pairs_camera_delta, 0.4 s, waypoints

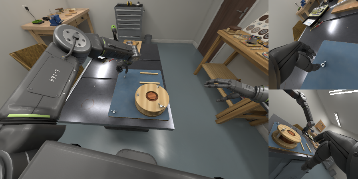R 367 16 417, -47 26 84, -66 -74 -14, 81, tips 12 -10 103, 18 89 104, 3 90 106, -11 89 102, -23 85 87. L -78 -138 677, 0 63 78, 82 45 -37, 27, tips 13 -19 105, 17 -60 105, 3 -59 105, -10 -60 102, -23 -61 92. Base. Camera 516, 0 -63 -78

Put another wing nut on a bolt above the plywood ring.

R: position x=+0 y=+0 z=+0 grip=-1 thumb thumb_x=+0 thumb_y=-1 thumb_z=+1 index index_x=+0 index_y=+0 index_z=+0 middle middle_x=+0 middle_y=+0 middle_z=+0 ring ring_x=+0 ring_y=+1 ring_z=+0 little little_x=+0 little_y=+2 little_z=-1 | L: position x=+1 y=+27 z=+32 grip=+1 thumb thumb_x=+0 thumb_y=-1 thumb_z=+0 middle middle_x=+0 middle_y=+0 middle_z=+0 little little_x=+0 little_y=+1 little_z=+0 | base forward=-1 left=+0 turn_left=+0.0
